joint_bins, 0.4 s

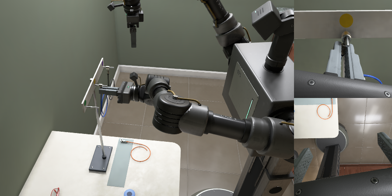R joints 150 20 -142 81 -80 57 130, 524 -312 1415, 0 0 -100, 0 -100 0, 110. L joints 101 -10 -108 88 -49 -78 -35, 662 -130 1280, 98 -21 0, -20 -95 -24, 8. Torso joints 876. Camera 558 746 1992, -7 -75 -66, -100 9 0

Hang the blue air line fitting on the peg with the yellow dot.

128 128 128 128 128 128 128 255 128 128 128 128 128 128 128 71 128
